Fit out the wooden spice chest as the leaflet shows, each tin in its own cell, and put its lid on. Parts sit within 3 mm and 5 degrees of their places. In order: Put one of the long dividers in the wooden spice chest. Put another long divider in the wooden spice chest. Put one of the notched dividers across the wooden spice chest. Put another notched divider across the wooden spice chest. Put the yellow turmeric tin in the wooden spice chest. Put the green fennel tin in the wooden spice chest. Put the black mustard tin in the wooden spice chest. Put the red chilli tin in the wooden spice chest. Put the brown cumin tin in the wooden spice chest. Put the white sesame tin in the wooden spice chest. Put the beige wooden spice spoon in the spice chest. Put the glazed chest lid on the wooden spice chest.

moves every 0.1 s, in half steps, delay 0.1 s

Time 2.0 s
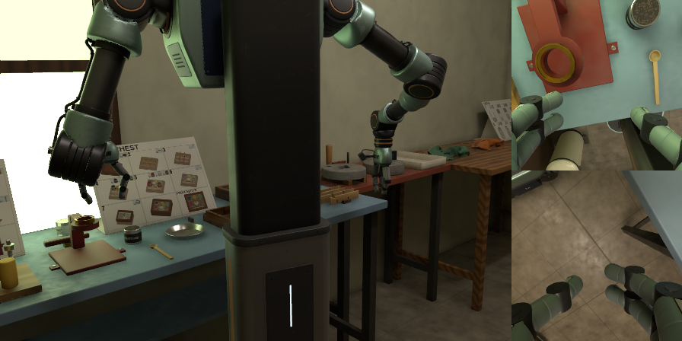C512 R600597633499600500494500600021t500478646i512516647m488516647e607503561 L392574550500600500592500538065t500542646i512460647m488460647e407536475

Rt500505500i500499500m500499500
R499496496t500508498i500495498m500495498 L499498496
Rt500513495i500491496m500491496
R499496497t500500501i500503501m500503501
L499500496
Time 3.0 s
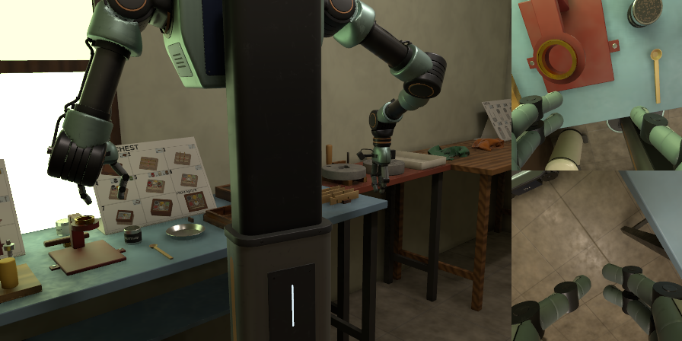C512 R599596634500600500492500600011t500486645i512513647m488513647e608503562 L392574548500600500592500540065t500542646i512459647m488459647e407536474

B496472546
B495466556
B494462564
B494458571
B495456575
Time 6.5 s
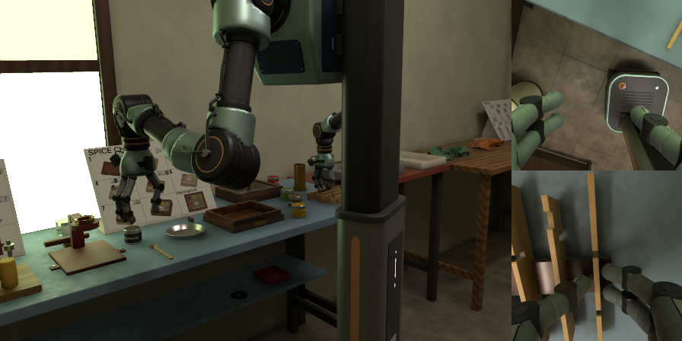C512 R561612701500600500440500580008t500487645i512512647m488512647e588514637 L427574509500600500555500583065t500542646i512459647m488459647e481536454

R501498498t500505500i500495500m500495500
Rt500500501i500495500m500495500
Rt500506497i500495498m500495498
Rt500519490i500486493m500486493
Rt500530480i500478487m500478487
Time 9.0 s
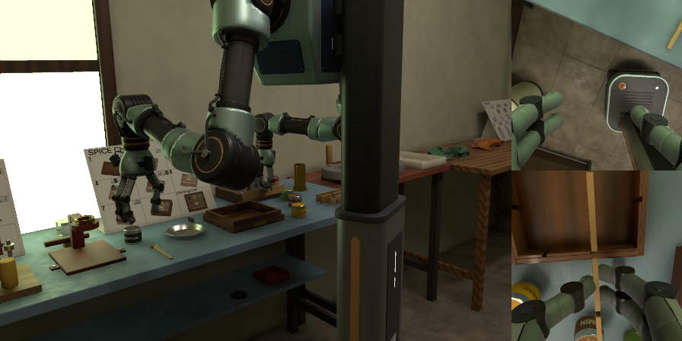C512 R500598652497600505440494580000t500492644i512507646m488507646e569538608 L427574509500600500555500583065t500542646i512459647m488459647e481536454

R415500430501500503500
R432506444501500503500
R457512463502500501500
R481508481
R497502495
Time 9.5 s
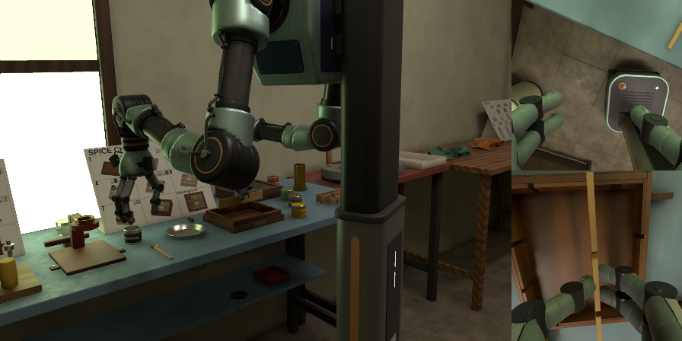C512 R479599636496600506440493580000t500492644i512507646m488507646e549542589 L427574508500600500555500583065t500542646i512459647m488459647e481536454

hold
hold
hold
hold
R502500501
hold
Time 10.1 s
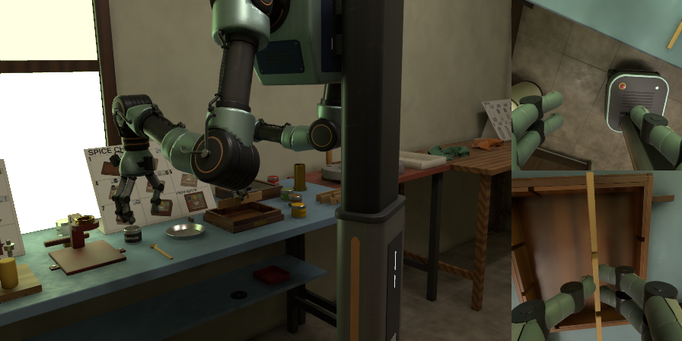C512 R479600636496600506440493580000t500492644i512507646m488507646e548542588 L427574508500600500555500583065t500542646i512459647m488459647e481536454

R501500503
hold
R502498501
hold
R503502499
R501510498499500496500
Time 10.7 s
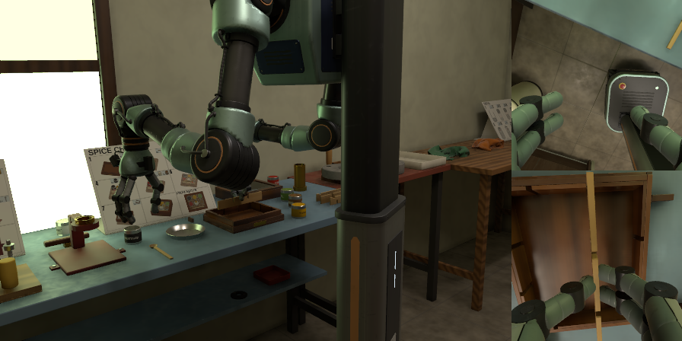C512 R479600636496600506440493580000t500492644i512507646m488507646e548542588 L427574508500600500555500583065t500542646i512459647m488459647e481536454

R499514497
R498512499501500496500
R500510500
R499506502
hold
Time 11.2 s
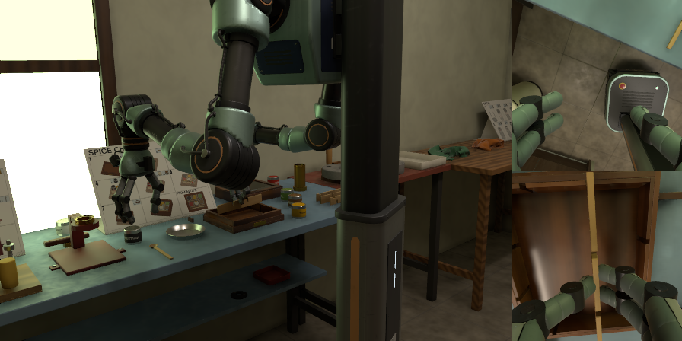C512 R479603636499600507440494580000t500492644i512507646m488507646e546542588 L427574508500600500555500583065t500542646i512459647m488459647e481536454

R503500499
R505498497
R506498496t500529481i500475485m500475485
R503500497
R500502500499500502500
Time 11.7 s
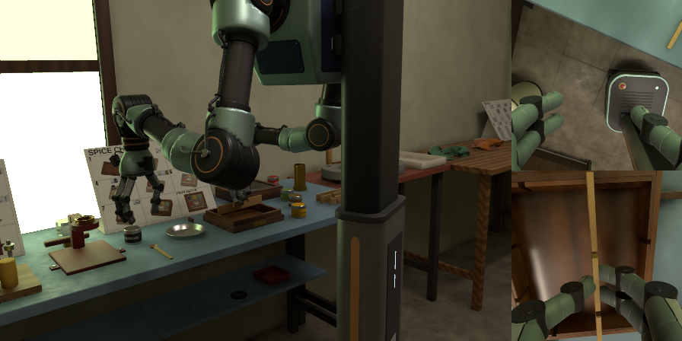C512 R479604636499600507440494580000t500492644i512507646m488507646e546542588 L427574508500600500555500583065t500542646i512459647m488459647e481536454

R500502500497500503500
R501502496496500505500
hold
R500498500
R499498502
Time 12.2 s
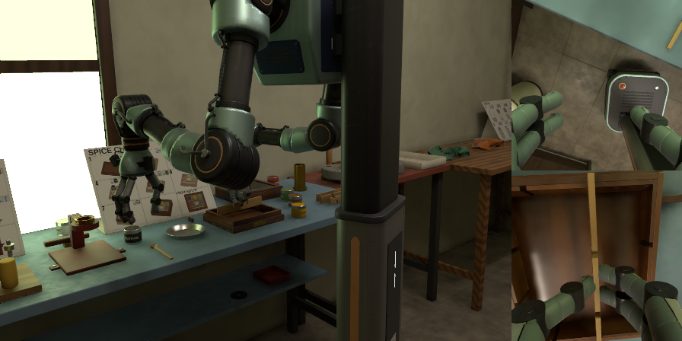C512 R479605635497600505440494580000t500492644i512507646m488507646e547542589 L427574508500600500555500583065t500542646i512459647m488459647e481536454

R497500503
R499500502
R503500499
R504500499
R504502499
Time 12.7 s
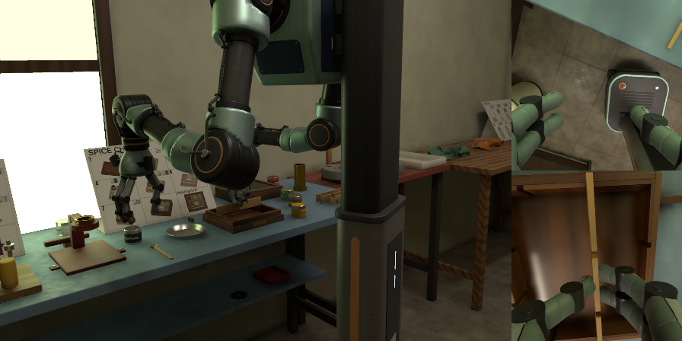C512 R478605636497600505440494580000t500492644i512507646m488507646e546542589 L427574508500600500555500583065t500542646i512459647m488459647e481536454

R504504499
hold
hold
hold
R503500499
R502506501
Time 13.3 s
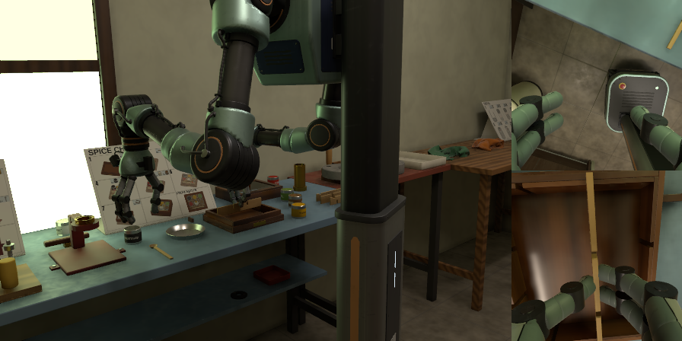C512 R478606636497600505440494580000t500492644i512507646m488507646e547542589 L427574508500600500555500583065t500542646i512459647m488459647e481536454

R502510501
R502510501
R503510499
R503510499
R502510501
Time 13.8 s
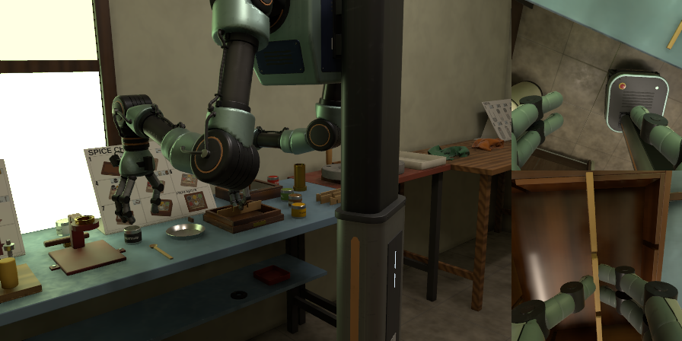C512 R478608636497600505440494580000t500492644i512507646m488507646e547542589 L427574508500600500555500583065t500542646i512459647m488459647e481536454

R502510501
R503508499
R503506499
R502506501
R502504501
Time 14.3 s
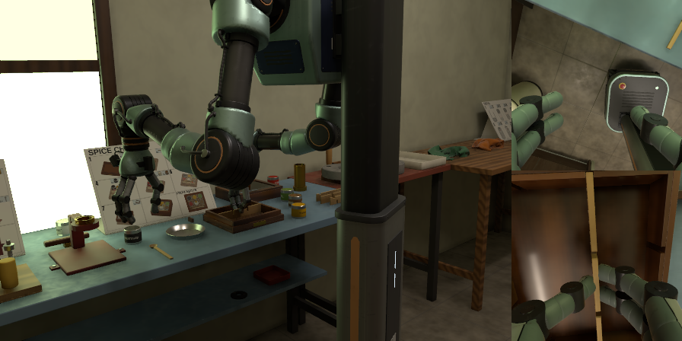C512 R478611636497600505440494580000t500492644i512507646m488507646e546542590 L427574508500600500555500583065t500542646i512459647m488459647e481536454

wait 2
Rt500521488i500481490m500481490
Rt500506498i500494498m500494498
R503498499t500499500i500501500m500501500
R503492499t500498500i500502500m500502500
R504468501t500497499i500503499m500503499
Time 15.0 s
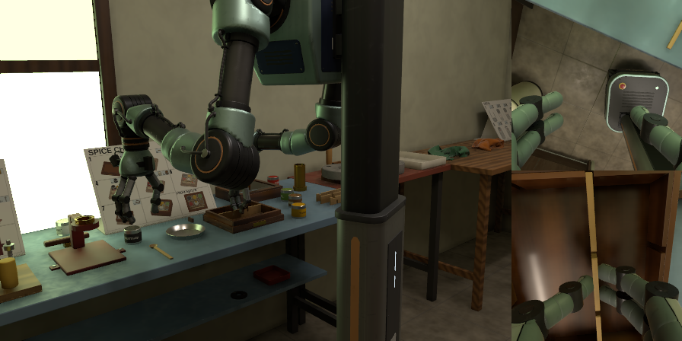C512 R479611636497600505440494580002t500489645i512509647m488509647e546542590 L427574508500600500555500583065t500542646i512459647m488459647e481536454

R513444506i500503499m500503499
R551452525498500499500t500498500
R590472546496500499500i500503501m500503501
R611488559497500497500t500499501
R613496560497500497500t500499501i500502501m500502501
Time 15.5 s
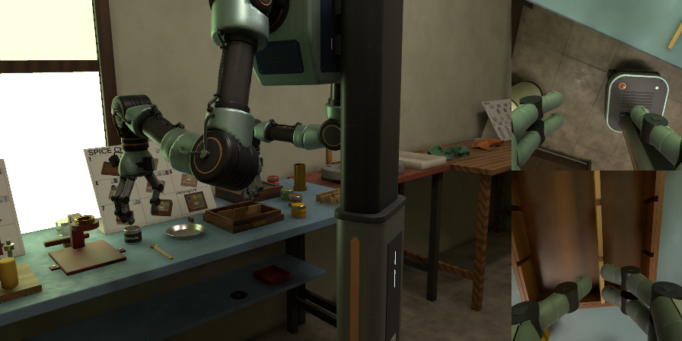C512 R492602642497600504440496580009t500487645i512512646m488512646e557542595 L427574508500600500555500583065t500542646i512459647m488459647e481536454

R615500560497500497500
R608498556496500499500t500499500i500501500m500501500
R586498545496500499500
R563498531
R535498516
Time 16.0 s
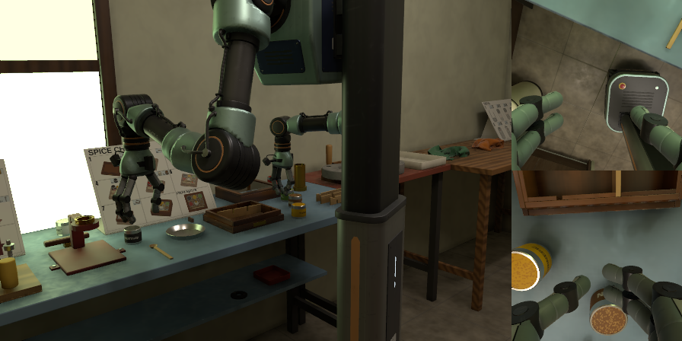C512 R519602657500600500440499580011t500485645i512514647m488514647e585531615 L427574509500600500555500583065t500542646i512459647m488459647e481536454

hold
hold
hold
hold
hold
R503494499 L503494499
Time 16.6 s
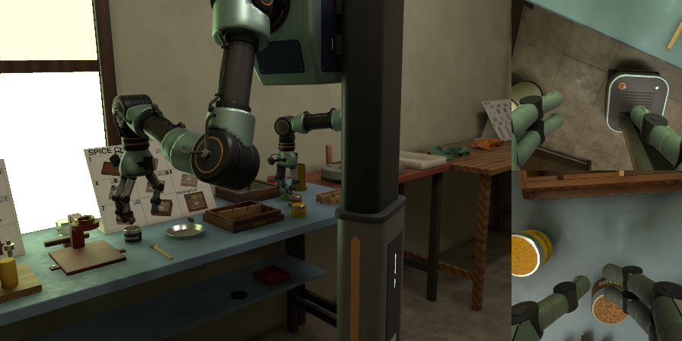C512 R521601658500600500440499580012t500485645i512514647m488514647e589528618 L427574508500600500555500583065t500542646i512459647m488459647e481536454

R501480498e497484501 L503480499e500482500
R501464498e496466499 L501464498e500464500
R501452498e497456501 L501454498e498456499
R503450499e501456504 L501450498e496456499
R503452499e501456503 L501452498e496458499
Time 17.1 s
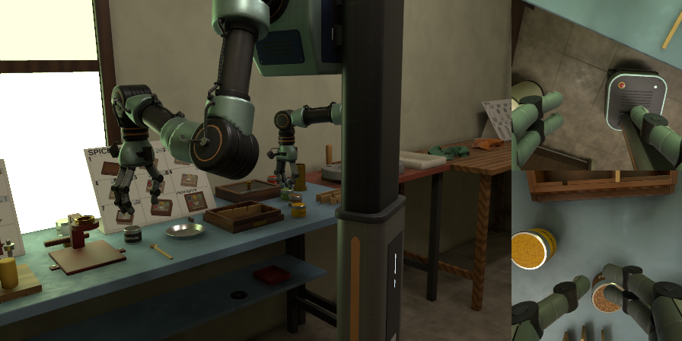C512 R521595658500600500440499580012t500485645i512514647m488514647e589521618 L427568509500600500555500583065t500542646i512459647m488459647e481530454

R503466499e495464496 L503466499e504462501
R501480498e493478496 L503480499e508474502
R501494498
R501498498500500500500
hold
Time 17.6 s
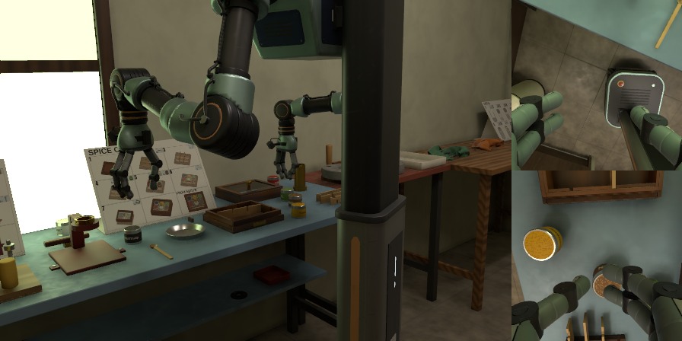C512 R521587659500600500440500580012t500485645i512514647m488514647e588514618 L427560509500600500555500583065t500542646i512459647m488459647e481522454

L501498498
R504498499
R520502509
R542508520
R567512532
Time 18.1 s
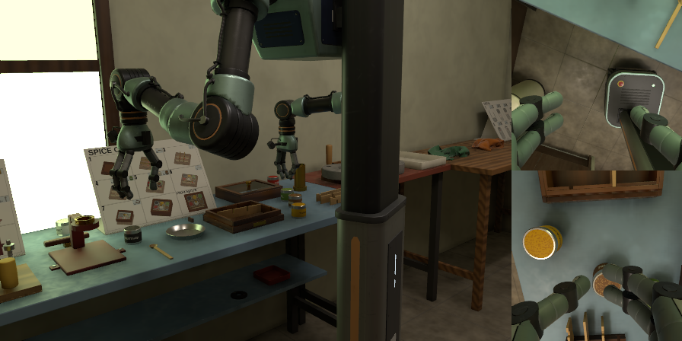C512 R523588659500600500440500580012t500485645i512514647m488514647e589513619 L427560509500600500555500583065t500542646i512459647m488459647e481522454

R589518544
R600520549
R601520552
R599520551500500500500
R598518549
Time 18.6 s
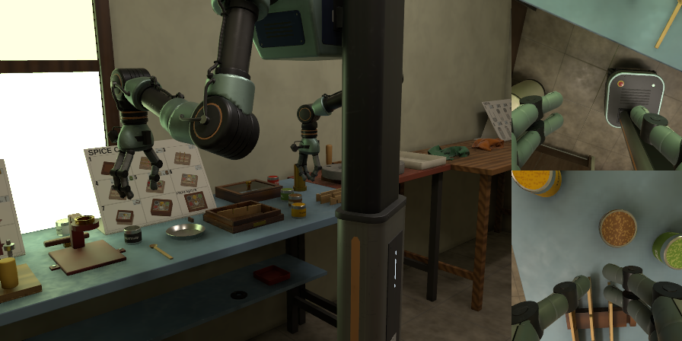C512 R545593671500600500440500580012t500485645i512514647m488514647e602498628 L427560509500600500555500583065t500542646i512459647m488459647e481522454

R578514538
R560510530
R535506516
hold
hold
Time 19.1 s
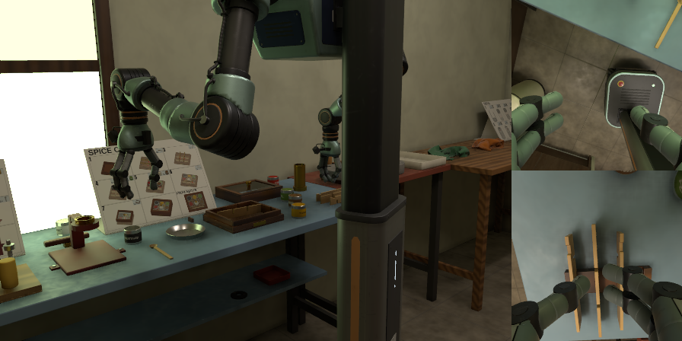C512 R564597681500600500440500580012t500485645i512514647m488514647e605491632 L427560509500600500555500583065t500542646i512459647m488459647e481522454

hold
R501498498
hold
R508504502
R523522514
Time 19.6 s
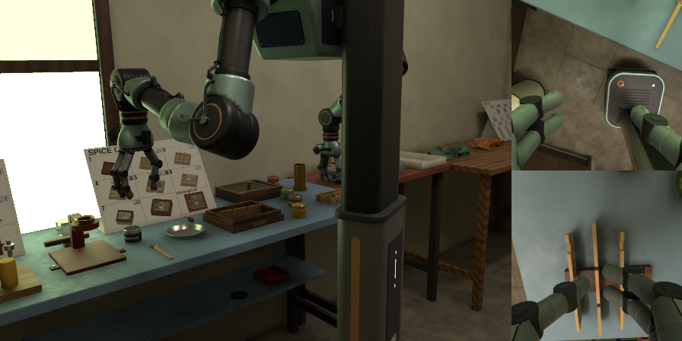C512 R565597681500600500440500580012t500485645i512514647m488514647e605491632 L427560509500600500555500583065t500542646i512459647m488459647e481522454

R536538524
R536546524
R526546517
R512544508
R504534501
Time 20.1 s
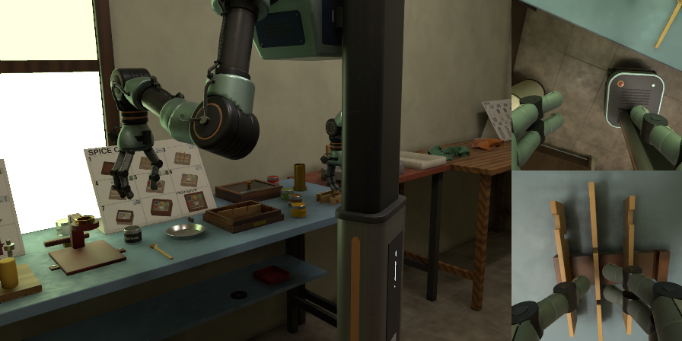C512 R572608687500600499440500580012t500485645i512514647m488514647e598500630 L427560509500600500555500583065t500542646i512459647m488459647e481522454

R501518498
hold
hold
hold
hold
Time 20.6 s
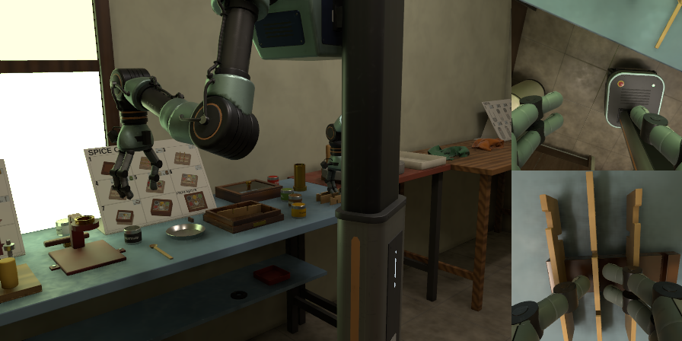C512 R572612687500600500440500580012t500485645i512514647m488514647e594504629 L427560509500600500555500583065t500542646i512459647m488459647e481522454

hold
R499496496
hold
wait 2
Rt500504500i500495500m500495500
hold
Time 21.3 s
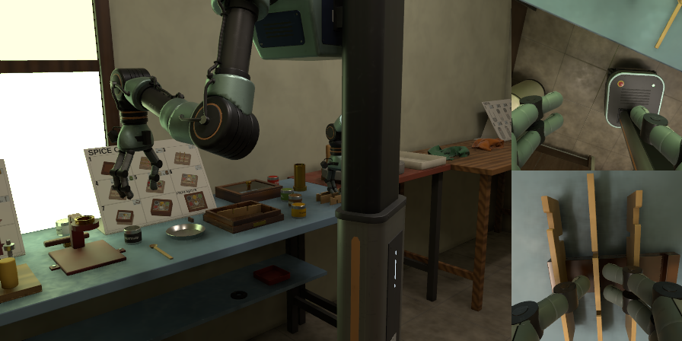C512 R572612687500600500440500580011t500485645i512514647m488514647e594503629 L427560509500600500555500583065t500542646i512459647m488459647e481522454

Rt500504500i500495500m500495500
Rt500504500i500494500m500494500
Rt500502501i500494500m500494500
Rt500509495i500492496m500492496
Rt500522487i500484491m500484491
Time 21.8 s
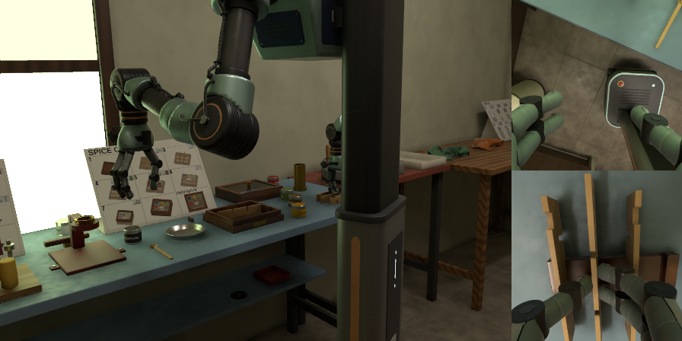C512 R572612687500600500440500580002t500488646i512507648m488507648e594503629 L427560509500600500555500583065t500542646i512459647m488459647e481522454

Rt500532478i500477485m500477485
Rt500530480
R501494498i500476486m500476486
R501482498t500529481
R503458499
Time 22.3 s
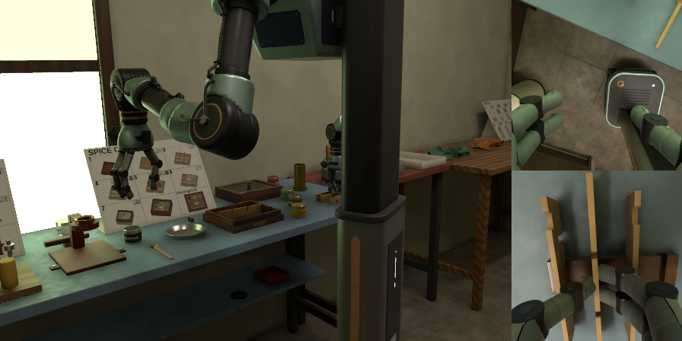C512 R572611687500600500440500580000t500491644i512507646m488507646e594503629 L427560509500600500555500583065t500542646i512459647m488459647e481522454

R492440491
R468434475
R441444454
R420470436501500503500
R406490427
